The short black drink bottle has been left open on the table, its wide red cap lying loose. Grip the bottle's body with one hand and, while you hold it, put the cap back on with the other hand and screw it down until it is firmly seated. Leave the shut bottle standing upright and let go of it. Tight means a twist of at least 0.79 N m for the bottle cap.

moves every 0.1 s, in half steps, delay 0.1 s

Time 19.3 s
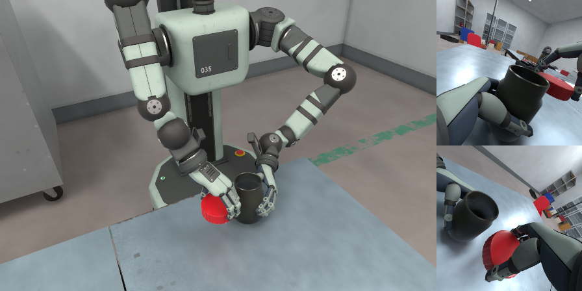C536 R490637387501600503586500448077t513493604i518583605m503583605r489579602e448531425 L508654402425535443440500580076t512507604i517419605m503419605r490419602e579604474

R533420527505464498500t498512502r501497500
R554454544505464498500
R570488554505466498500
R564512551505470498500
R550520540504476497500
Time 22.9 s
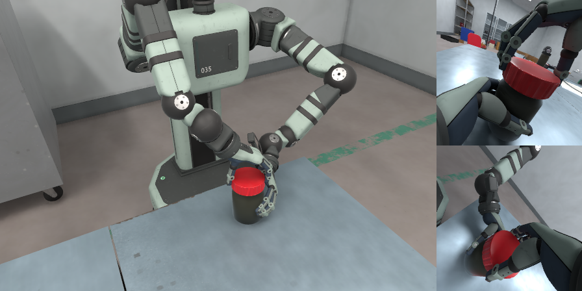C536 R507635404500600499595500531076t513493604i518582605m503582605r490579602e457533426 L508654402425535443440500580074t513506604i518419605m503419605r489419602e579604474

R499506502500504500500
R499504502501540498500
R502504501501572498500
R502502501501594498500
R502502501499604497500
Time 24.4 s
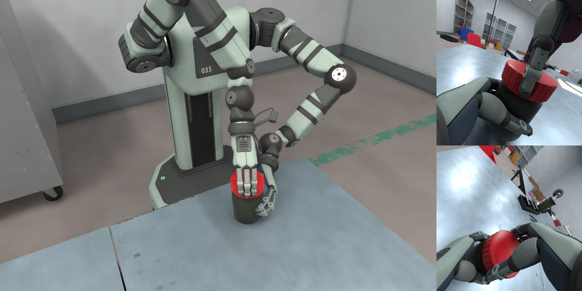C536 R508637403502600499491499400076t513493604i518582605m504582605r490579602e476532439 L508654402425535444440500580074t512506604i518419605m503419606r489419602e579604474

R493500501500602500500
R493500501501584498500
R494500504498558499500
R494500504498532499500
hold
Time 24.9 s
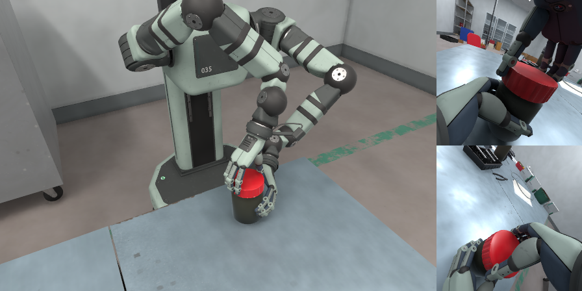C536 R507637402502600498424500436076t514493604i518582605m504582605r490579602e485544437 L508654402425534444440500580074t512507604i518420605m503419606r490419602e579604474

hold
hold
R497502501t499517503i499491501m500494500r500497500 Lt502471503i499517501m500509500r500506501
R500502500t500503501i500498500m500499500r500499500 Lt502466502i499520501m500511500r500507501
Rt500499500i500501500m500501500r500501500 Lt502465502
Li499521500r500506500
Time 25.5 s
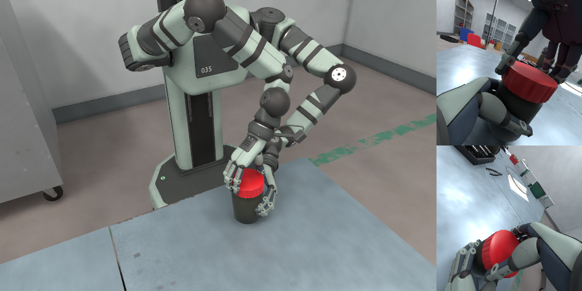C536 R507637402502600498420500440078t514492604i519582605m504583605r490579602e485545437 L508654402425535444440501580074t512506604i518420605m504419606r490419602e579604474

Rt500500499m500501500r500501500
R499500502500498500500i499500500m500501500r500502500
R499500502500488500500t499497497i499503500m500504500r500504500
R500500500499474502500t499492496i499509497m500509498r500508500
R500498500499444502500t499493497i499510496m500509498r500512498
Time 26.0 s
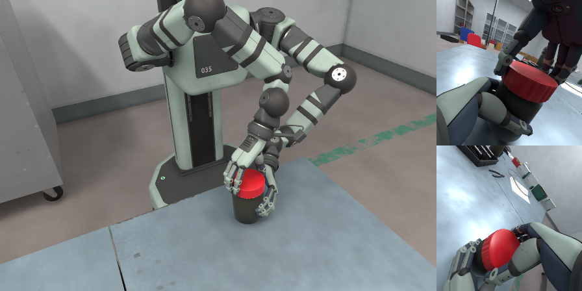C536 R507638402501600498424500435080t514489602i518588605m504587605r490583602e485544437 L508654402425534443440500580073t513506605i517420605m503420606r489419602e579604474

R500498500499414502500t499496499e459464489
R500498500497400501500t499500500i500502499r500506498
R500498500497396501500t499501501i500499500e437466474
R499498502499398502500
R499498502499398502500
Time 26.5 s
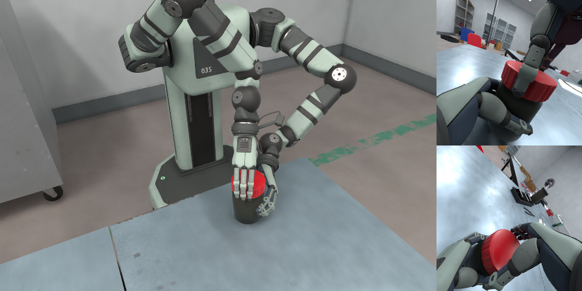C536 R508638402501600498486498401080t513484600i518594601m504594603r490594600e475536435 L508654402425535443440500580073t513505605i517420605m503419606r489419602e579604474

R499500502499398502500e406482461
R499500502499402502500e419478479
R499498502499406502500e428486483
R499496502499408502500
R499498502499406502500 Lt500467501r501507501
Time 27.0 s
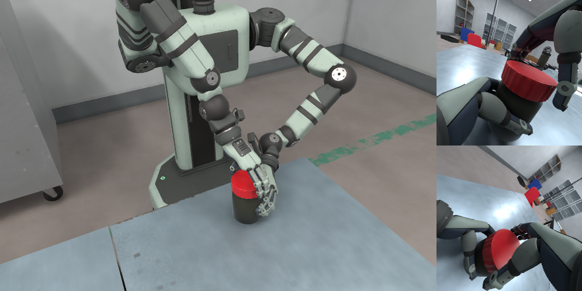C536 R508638403500600498575498434080t512485601i518594601m504594603r490595600e454530428 L508654402425535443440500580073t513505605i517420605m503419606r489419602e579604474

R499500502499400502500
R499500502499396502500
R497500501499396502500
R496498503499396502500
R496500503499396502500
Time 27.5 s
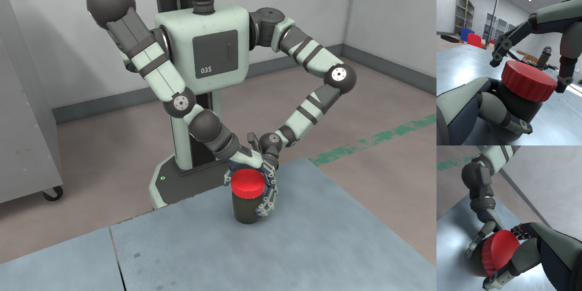C536 R507637404501600498598499519080t512485601i518594601m504594603r490595600e441536420 L508654402425535443440500580072t513504605i517420605m503419606r490419602e579604474

R496500503499396502500
R496500503498396504500 Lt499468501i500522500r500506500
R496498505498398504500
R496498505500398504500
R496498503500422504500
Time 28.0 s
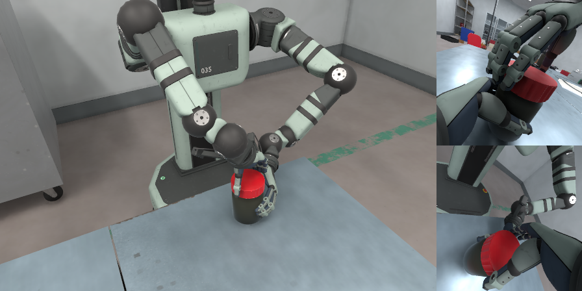C536 R507637404502600498550501587080t512485601i518594601m504594603r490595600e455544418 L508654402425535443440500580072t513505605i518420605m503419606r490419602e579604474

R498500504499464502500
hold
hold
Rt500501500m500499500r500499500
R499500497t500505502i500497502m500495502r500495502
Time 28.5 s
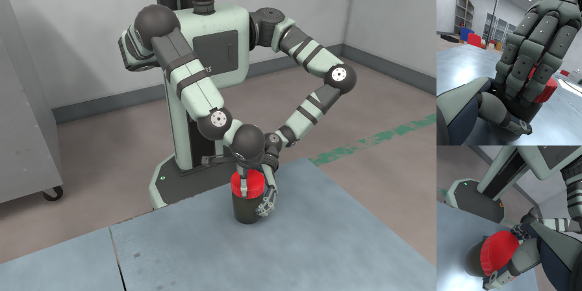C536 R506637404501600498517502598080t512485601i518594601m504594603r490595600e462547419 L508654402425535443440500580072t512505605i518420605m503419606r490419602e579604474

R497500496t500507503i500494503m500492502r500492502
R497500496t500510503i500491503m500490501r500490502
Rt500507501i500489502m500489500r500490501
Rt500496498i500492501m500489500r500494500
Rt501500500i500496501m500498500r500495500
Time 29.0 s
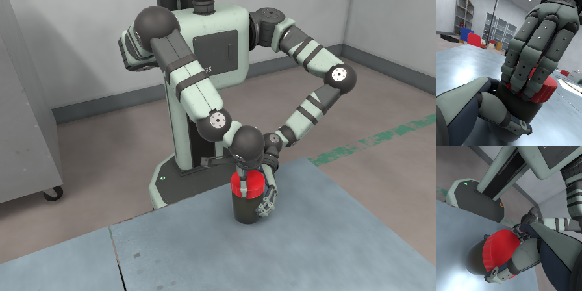C536 R506638403501600498518502598078t512492603i518583605m504583605r490582602e462548418 L508654402425535443440500580072t512505605i518420605m503419606r490419602e579604474

Rt501516503i500492502m500496501
R500500500500504500500t501530503i499483502m500492500 Lr500507501
R500502500500516500500t501533501i499479501m500489500
R502504501501534498500t501533502i499475500m500482499r500498500
R502504501501568498500t501535502i499473499r500494500
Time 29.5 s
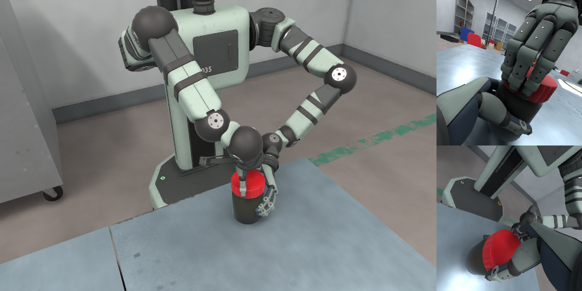C536 R506638403501600498525501597075t513494604i518582605m504582605r490579602e461548418 L508654402425535444440500580072t512505605i518420605m503419606r490419602e579604474

R502504501501598498500
R503504499501612498500t501538502i499475499r500495500
R504504497501614498500e432470503
R502504496501614498500
R502504496502614496500
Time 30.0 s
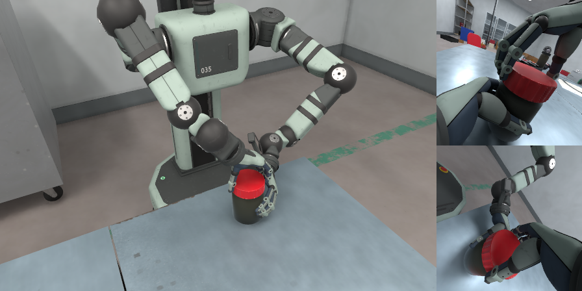C536 R507638403501600498591500542077t513491604i518580605m504581605r490577602e446540418 L508654402425535444440500580072t512505605i518420605m503419606r489419602e579604474

R502506496500616496500
R500506496500614496500
R500504496500610496500t500540502i499477499m500486499r500496500e535484519
R499506497500606496500e541502507
R499504497500600496500e556512503
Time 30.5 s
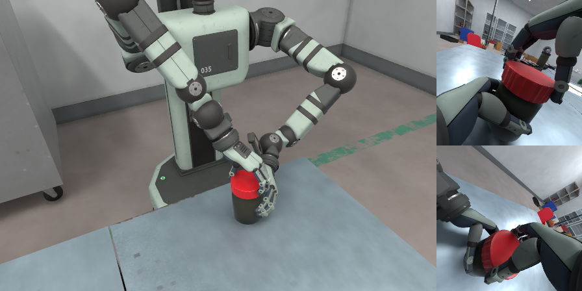C536 R508638403500600499583499445077t513491604i519579605m504580606r490576602e445533423 L508654402425535444440500580072t512505605i518420605m503419606r489419602e579604474

R497504496498594495500 Lt500469501m500512499
R499504497497594496500
R498504499497602496500
R498504499497604496500
R496504500497596496500
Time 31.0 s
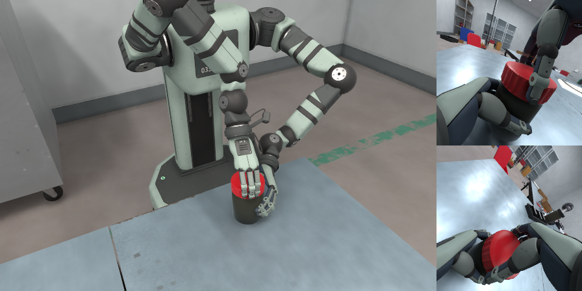C536 R508638402501600500510500401076t512491603i518579605m504581606r490576602e466534430 L508654402425534444440500580072t512505605i518420605m503420606r490419603e579604474

R496504500496586498500
R496504500498574499500t507539502i497477499m499484498
R495504502498562499500t512538503
R494504504498550499500t517538503 Lt503468502m500510500r500506500
R496504505500538500500t519537503i497479499m497483499r500492501
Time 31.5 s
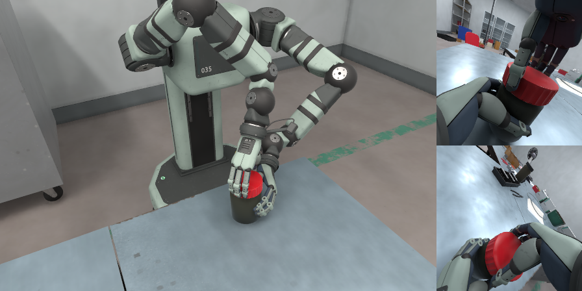C536 R508638402502600498449499414075t502493603i519578605m506582605r490580602e480540435 L508654402424534445442500581072t510506604i519422606m504420606r490421603e579603474

R497504505500524500500t519537503
Rt519537502 Lt505467502i497519500r500505500
hold
Rt519537502i496479499r499492501
Rt512523503i498486500m498488499r499495501 Lt504479503i498512500m499506499r500503500
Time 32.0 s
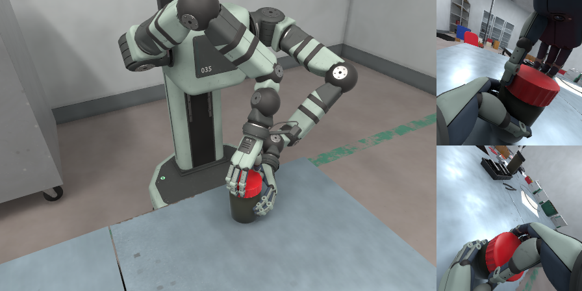C536 R507638402502600497440499420074t508493604i519578605m505582605r491581602e482542435 L508654403423534446443500582073t510507604i519422606m504421607r489423602e580603474

Rt502505501i499497500m499497500r500499500 Lt501495501i500503500m500501500r500501500
R497504505502506501500t493498499i501500500m500501500r501500500 L502502496500492500500t500500499i500499500m500499500r500499500
Rt495498498i500501500r501501500 Lt500499500
Rt497498498m500501500 Lt499499500i500498500m500498500r500498500
Ri500501500r500501500 L501498498t499499500m500498500r500498500
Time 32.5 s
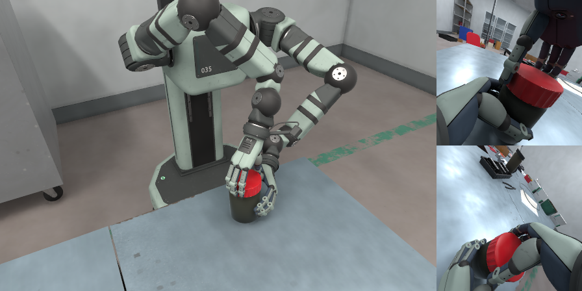C536 R507638402501600498438499421078t508492603i520580605m505584605r491583602e482543435 L508654402424534444441500581077t511510603i519421606m504420607r489422602e579603474

Rt499496498i500503500m500503500r500503500 L501498498500498500500t499502498i500496500m500496500r500495500
Rt501491497i499506500m499510498r500507500 Lt502508496i500490498m500489498r500489500
R499492502500500500500t504487494i498518494m498514495r499515495 L505496503t505515491i499483494m500486495r500485496
R499470502t504486493i498520490m499513494r499512495 L519488516t501515490i499484492m499485493r500487495
R496444505497502496500t507491495i498514492m499507496r499509495 L537480529t498507495r500491495
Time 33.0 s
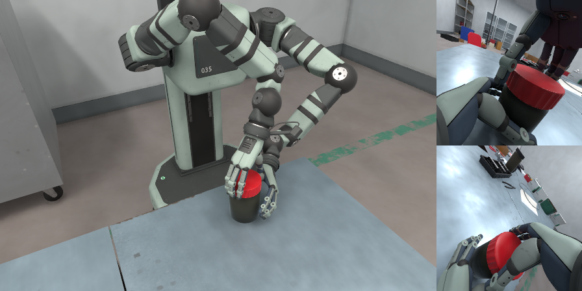C536 R507638402501600498438499422080t510481598i519594602m504597602r490594599e483543436 L509654403425534444440499580081t514522597i518407602m504407603r489408601e580603474

R486424515486502487500t503496498i499504497r500505497 L552470543t499500500r500493496
R470416530477500478500t501500500i500498500e449422533 L564462551t500498502
R455426547474500476500t500502501 L567452555t501497502m500499499
R448442557474500476500e452434548 L561450549t500497501
R451458550479500479500t499503501e466448552 L548456539t500497502
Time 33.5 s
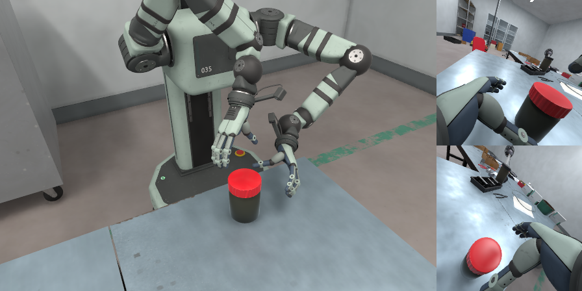C536 R501619409516597482437496422080t514476596i518600597m504601599r490601595e472526442 L525644414425534443440500580081t513524595i518400598m503400599r489399596e592595485

R463472535485500486500e477464542 L532468526
R480486519 L514482511
R493496505499500497500
hold
hold
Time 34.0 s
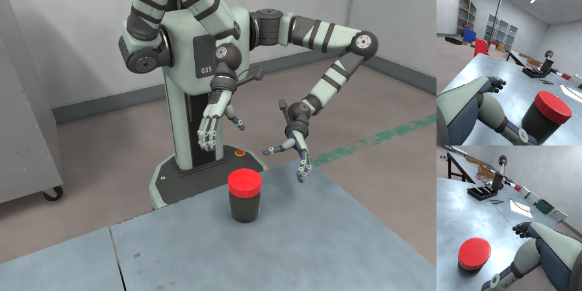C536 R495614415525593473437495423080t512478597i518600597m504601599r490601595e466518451 L531639419425534444440499580081t512522597i518400598m503399599r489399596e599588494

R499500502 L499498502
hold
hold
hold
hold
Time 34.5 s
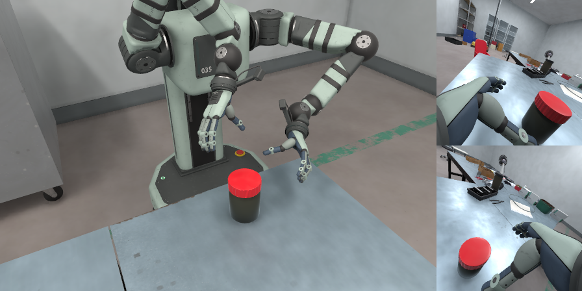C536 R496614415525593473437495423080t512478597i518600597m504601599r490601595e466518451 L531639419425534444440499580081t512522597i518400598m503399599r489399596e599588494

hold
hold
hold
hold
hold
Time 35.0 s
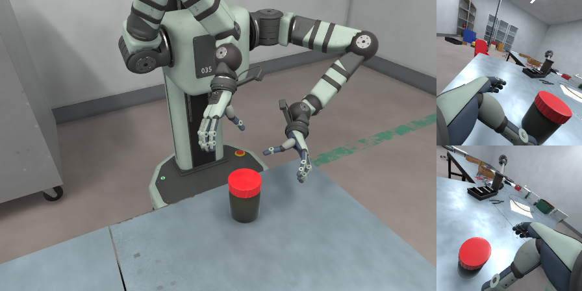C536 R496614415525593473437495423080t512478597i518600597m504601599r490601595e466518451 L531639419425534444440500580081t512522597i518400598m503399599r489399596e599588494

done
